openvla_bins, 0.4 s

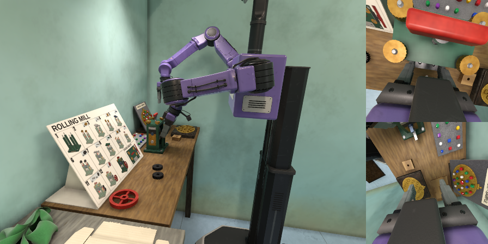R -115 -128 1330, -5 97 26, -96 -12 27, 64. L -101 60 1154, -40 87 28, 15 -24 96, 59. Base. Camera 452, 4 -97 -25

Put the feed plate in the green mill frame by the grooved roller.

128 128 128 128 128 128 173 128 131 128 128 128 128 126 128 128 128
